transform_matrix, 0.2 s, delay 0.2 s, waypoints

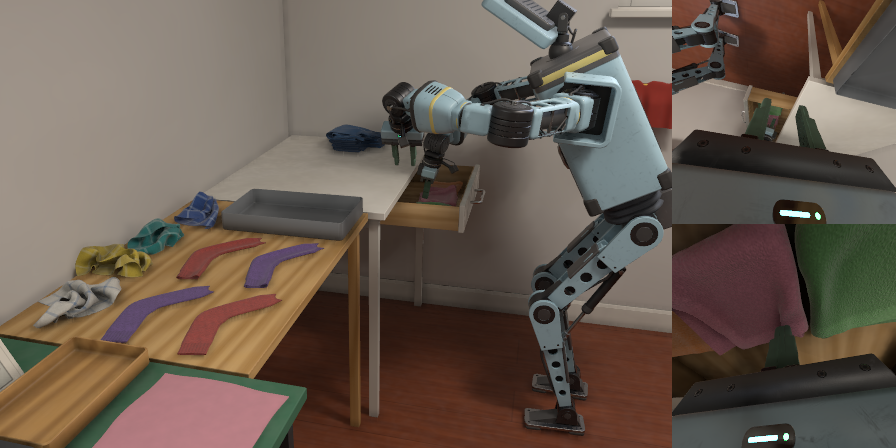R 538 -166 710, 18 -10 -98, 2 99 -10, 0. L 516 346 980, 0 -43 -90, 100 1 -1, 36. Base. Camera 166 2142 1489, 28 -89 -36, -96 -29 -2
right matrix: -0.984 0.024 0.178 0.538 0.006 0.995 -0.102 -0.166 -0.179 -0.099 -0.979 0.710; gripper: 0.000
left matrix: -0.015 1.000 0.002 0.516 0.905 0.015 -0.425 0.346 -0.425 -0.005 -0.905 0.980; gripper: 0.036
base: 0.000 0.000 0.000

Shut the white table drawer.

right matrix: -0.984 0.024 0.177 0.537 0.006 0.995 -0.102 -0.176 -0.179 -0.100 -0.979 0.709
left matrix: -0.014 1.000 0.006 0.516 0.909 0.015 -0.416 0.346 -0.416 0.000 -0.909 0.980
base: 0.001 0.000 0.000
